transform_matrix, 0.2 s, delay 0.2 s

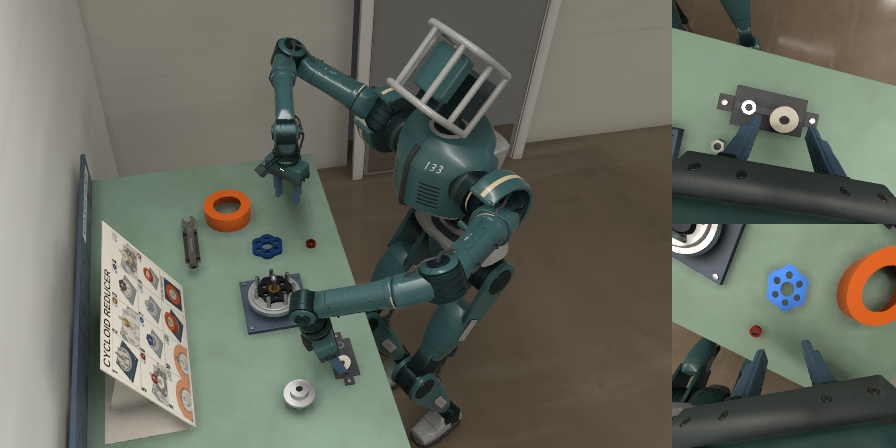R 360 -226 150, 0 0 -100, 42 -91 0, 46. L 491 218 43, -35 14 -93, 34 94 1, 60. Base. Camera 1072 1039 1408, -41 -60 -68, -84 55 3
right matrix: 0.906 0.423 -0.002 0.360 0.423 -0.906 0.001 -0.226 -0.002 -0.002 -1.000 0.150; gripper: 0.046
left matrix: -0.872 0.344 -0.348 0.491 0.316 0.939 0.137 0.218 0.374 0.010 -0.927 0.043; gripper: 0.060
base: 0.000 0.000 0.000

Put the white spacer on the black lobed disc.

left matrix: -0.871 0.336 -0.358 0.484 0.304 0.942 0.142 0.221 0.385 0.015 -0.923 0.025
